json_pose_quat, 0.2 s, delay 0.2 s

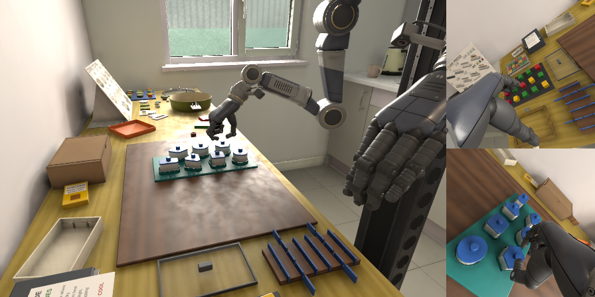R 412 -303 930, 0 0 -100, 100 2 0, 13, tips 17 27 106, 17 66 108, 6 43 71, -10 41 61, -22 40 55. L 432 286 1099, 0 0 -100, -100 0 0, 96, tips 15 12 123, 21 -106 124, 4 -106 125, -13 -107 122, -28 -104 102. Base. Camera 745 477 1278, -36 -84 -41, -92 40 -1
{"right": {"position": [0.412, -0.303, 0.930], "rotation": [0.001, 0.701, 0.714, -0.001], "gripper": 0.013, "thumb": [0.017, 0.027, 0.106], "index": [0.017, 0.066, 0.108], "middle": [0.006, 0.043, 0.071], "ring": [-0.010, 0.041, 0.061], "little": [-0.022, 0.040, 0.055]}, "left": {"position": [0.432, 0.286, 1.099], "rotation": [0.001, 0.707, -0.707, 0.000], "gripper": 0.096, "thumb": [0.015, 0.012, 0.123], "index": [0.021, -0.106, 0.124], "middle": [0.004, -0.106, 0.125], "ring": [-0.013, -0.107, 0.122], "little": [-0.028, -0.104, 0.102]}, "base": [0.000, 0.000, 0.000]}

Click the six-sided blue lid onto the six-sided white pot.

{"right": {"position": [0.396, -0.339, 0.997], "gripper": 0.041, "thumb": [0.015, 0.007, 0.119], "index": [0.015, 0.091, 0.123], "middle": [0.007, 0.044, 0.074], "ring": [-0.010, 0.040, 0.065], "little": [-0.021, 0.039, 0.059]}}
